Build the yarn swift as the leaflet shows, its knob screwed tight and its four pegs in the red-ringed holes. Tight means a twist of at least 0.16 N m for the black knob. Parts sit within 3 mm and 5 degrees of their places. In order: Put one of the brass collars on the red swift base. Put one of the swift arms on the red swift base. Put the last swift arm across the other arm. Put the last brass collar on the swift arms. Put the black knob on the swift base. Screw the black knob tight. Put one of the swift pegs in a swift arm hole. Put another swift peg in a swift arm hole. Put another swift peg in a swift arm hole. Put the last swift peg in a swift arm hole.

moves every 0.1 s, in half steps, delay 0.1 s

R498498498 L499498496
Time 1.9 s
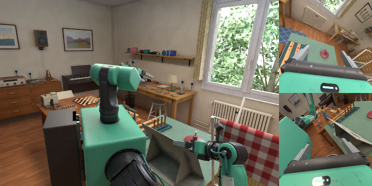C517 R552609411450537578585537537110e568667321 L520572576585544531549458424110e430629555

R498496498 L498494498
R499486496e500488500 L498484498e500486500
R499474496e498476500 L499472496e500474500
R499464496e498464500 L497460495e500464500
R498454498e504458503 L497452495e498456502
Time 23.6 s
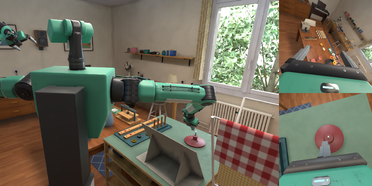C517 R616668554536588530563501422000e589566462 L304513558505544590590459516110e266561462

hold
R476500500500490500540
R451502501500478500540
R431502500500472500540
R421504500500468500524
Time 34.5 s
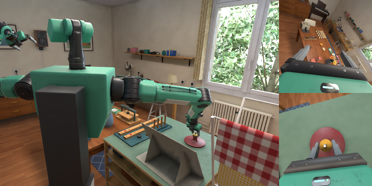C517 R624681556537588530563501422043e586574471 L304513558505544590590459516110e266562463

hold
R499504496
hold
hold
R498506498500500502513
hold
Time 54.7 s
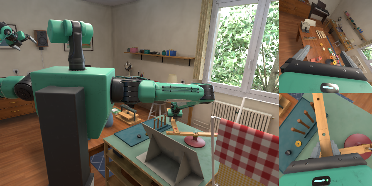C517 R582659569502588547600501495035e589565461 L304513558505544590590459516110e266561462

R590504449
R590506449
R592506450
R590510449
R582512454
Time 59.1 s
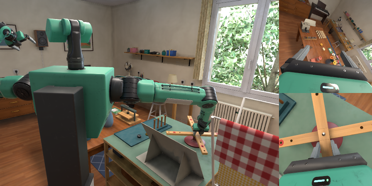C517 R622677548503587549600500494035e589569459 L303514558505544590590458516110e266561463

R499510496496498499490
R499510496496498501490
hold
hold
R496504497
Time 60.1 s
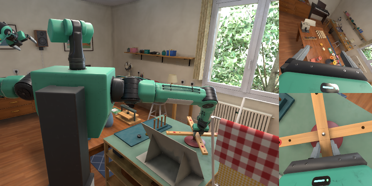C517 R622677548502588547600500495035e589568459 L304513558504544590590459516110e266561462

hold
hold
hold
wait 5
R498494500496500499500
R498494500490500500500
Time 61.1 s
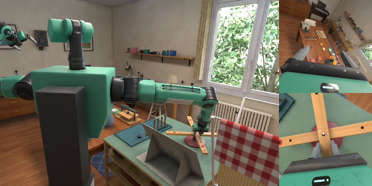C517 R622676548502588547600500495035e589568459 L304513558504544590590459516110e266562463

R498492500488498500500
R498492500488498500500
R498494498490500500500
hold
R498496498500500500500
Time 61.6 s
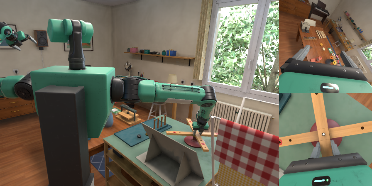C517 R622676548501593537600500495035e589568462 L304513558504544590590459516110e266562463

R498496498500500500500
hold
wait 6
R498498500
R498502500
R498504498
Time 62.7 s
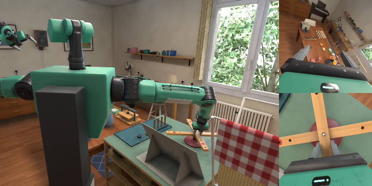C517 R622676548502593536600500495035e589568462 L304513558505544590590459516110e266562463

R498506498
R498508498
R498508498
R498504500
R498502500
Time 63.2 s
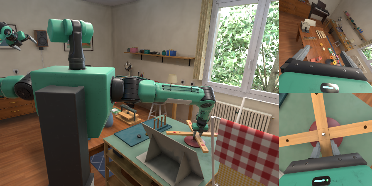C517 R622679548502593536600500495035e588569464 L304513558504544590590459516110e266562463

hold
R498500498
hold
hold
R498500498500500500518
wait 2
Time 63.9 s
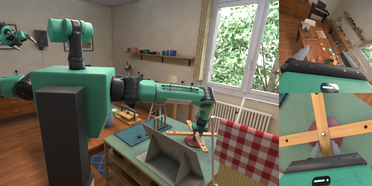C517 R622679548502593537600500495053e588570464 L304513558505544590590459516110e266562463

hold
R498494498
R497474495
R491452492
R470438499
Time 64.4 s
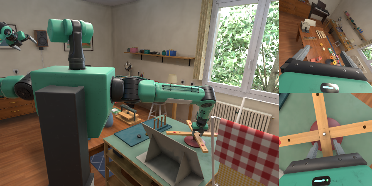C517 R621674547502593536600500495053e589567460 L304513558504544590590459516110e266562463

R442436508
R419450520
R406466528
R401480533
R401490533
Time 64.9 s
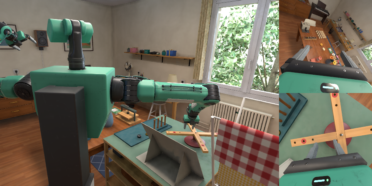C517 R599663553502593536600500495053e590563455 L303513558504544590590459516110e266561462

R403494533502504500500
R404496534502510500500e497500538
R415500529506520501500
R428500530510528500500
R435504525511532498500
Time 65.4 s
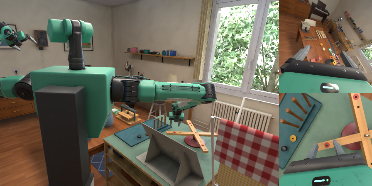C517 R575663562508592540598500481053e589564464 L303513558505544590590458516110e266562463

R437502525511534498500
R437504523511536498500
R439504523511536498500
R439506523509534496500
R439508523509534496500e473524572
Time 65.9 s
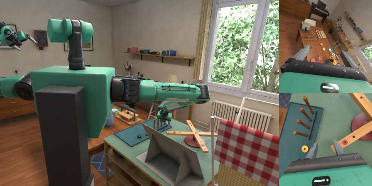C517 R558665570524587543587500450053e585570478 L303513558504544590590458516110e266562462

R439510523509536496500
R439512523509534494500
R439516522509534494500
R440520520507534493500
R440526520507534493500e438542582
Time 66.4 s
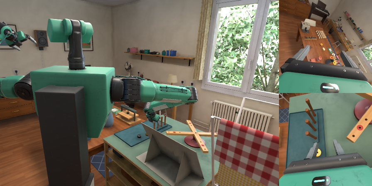C517 R540669576543582538566501425053e574580498 L303513558504544590590458516110e266562463

R440534520507534493500
R448544519505530493500
R459554513503524494500
R477544506503514496500
R490530500
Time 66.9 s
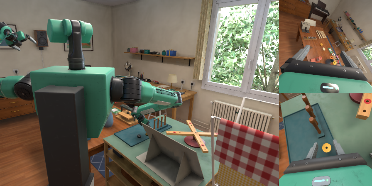C517 R528682581556577529545501411053e558592513 L303514558505544590590458516110e266562463

R498518498
R500510498500500500500
hold
hold
hold
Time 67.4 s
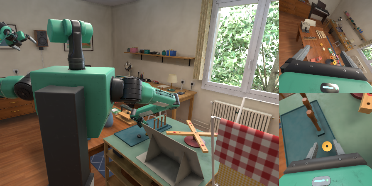C517 R527685581557577529545501411053e556594514 L303513558505544590590458516110e266562463

hold
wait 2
R504500499
hold
R505500497
hold
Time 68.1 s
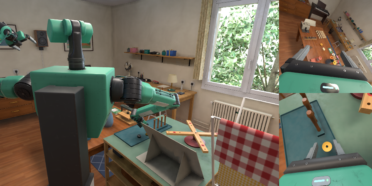C517 R528685581556577529545501411053e556594513 L303513558505544590590458516110e266562463

hold
hold
R500520498
R500540498e482518507
R500544498e480518509
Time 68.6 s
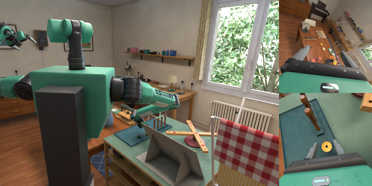C517 R528689581557577529545500411053e555596514 L303513558505544590590458516110e266562463

R502536500
R502526498
R500514498
R501506496
hold
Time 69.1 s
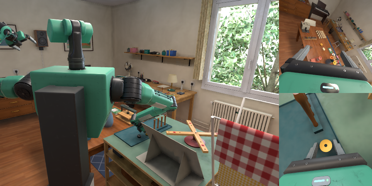C517 R528696581557577529545501411053e552599514 L303513558505544590590458516110e266562463

hold
R502500498500500500460
R502500498500500500460
R500500500500500502460
R500500498500500502490
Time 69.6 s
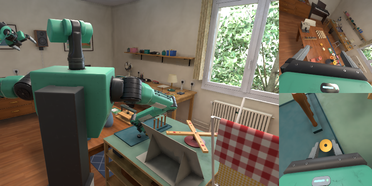C517 R528696581557577529545500411043e552599514 L303513558505544590590458516110e266562463

R502496498502500500490
R503478496500500500490
R509454497
R523432494
R541420485
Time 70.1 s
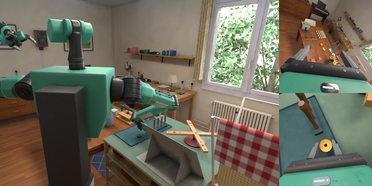C517 R530687580556577529545500411043e557594512 L303514558505544590590458516110e266562463

R560424480e555448465
R575436477e554450459
R586450475e554458449
R590460474e548464446
R592468472e545466441
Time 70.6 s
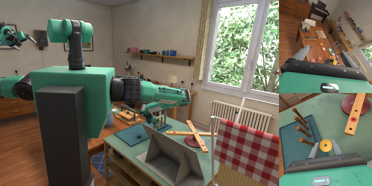C517 R550671575556577529545500411043e573581499 L303513558505544590590458516110e266562463

R595474470e542470438
R597478471e538474438
R597482471e533474439
R595484470e526478446
R595486470e524476445
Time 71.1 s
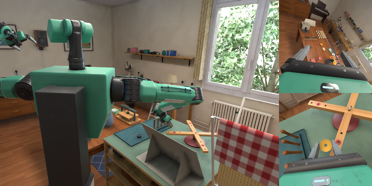C517 R577665567556577529545501411043e583574482 L303513558505544590590458516110e266562462

R597490471
R597490471
R597492471
R595494470
R584500473
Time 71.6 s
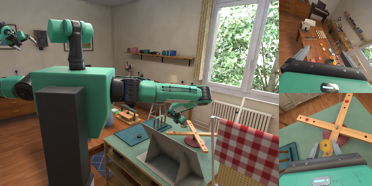C517 R604663559556577529545501411043e588569468 L304513558505544590590458516110e266561462

R569504478
R545508486
R526508491
R511508494
R505506497
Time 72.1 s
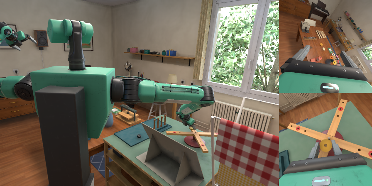C517 R616666555556577529545501411043e588569465 L304513558505544590590459516110e266561462

R500502498
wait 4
R498496498
hold
hold
hold
R508498499
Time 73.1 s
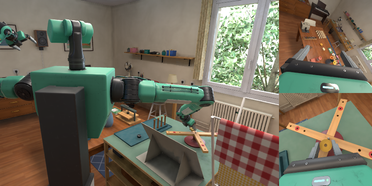C517 R616666555556577529545501411043e588569465 L304513558505544590590459516110e266561462

R518498499
R525498498e499498506
R529500499e499496508
R524502500
R518504499
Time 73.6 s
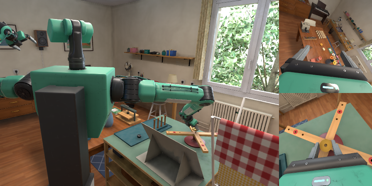C517 R622667556556577529545501411043e588569466 L304513558505544590590458516110e266562463

R511506498
R505506497
R498508498
R498512498
R498520498
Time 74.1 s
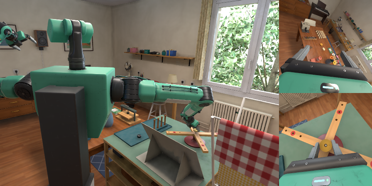C517 R624670556556577529545501411043e587570467 L304513558505544590590458516110e266562463

R498524498
R498522498
R498516498
hold
R498502498
